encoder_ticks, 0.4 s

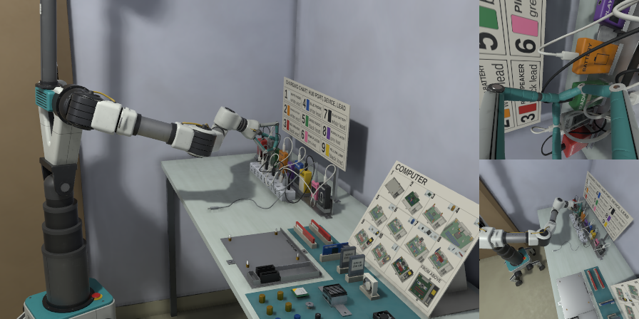R joints 75 29 -85 78 10 -61 -69, 908 -183 121, 86 -19 -46, -31 52 -79, 3, tips 0 -4 167, 7 2 166, -13 1 168. Torso joints 294. Base. Camera -624 -1906 796, 58 76 -31, 80 -60 1
2896,2374,1077,2931,2166,1350,1262,3,0,-4,167,7,2,166,-13,1,168,294,0,0,2048

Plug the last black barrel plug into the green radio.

2885,2366,1071,2913,2156,1363,1270,0,0,1,164,1,1,164,-2,1,164,293,0,0,2048
